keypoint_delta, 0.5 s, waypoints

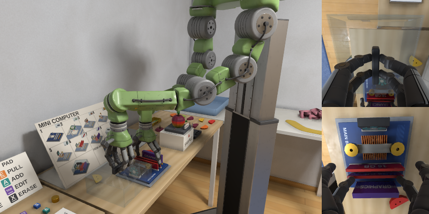R -64 548 1028, 0 100 -1, -88 0 48, 126, tips 18 -84 140, 18 85 140, -18 54 148, -18 -53 148. L -147 469 809, 0 100 1, -88 0 48, 8, tips 19 12 146, 18 -12 146, -18 -11 146, -18 13 146. Base. Camera 616, 0 28 96, 100 -1 0

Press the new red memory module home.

R504490506499500501500498503t500500501i500500500m500501498r500498498 L499498502508501494494501502t500482491i500524488m500523489r500481492 B500499500
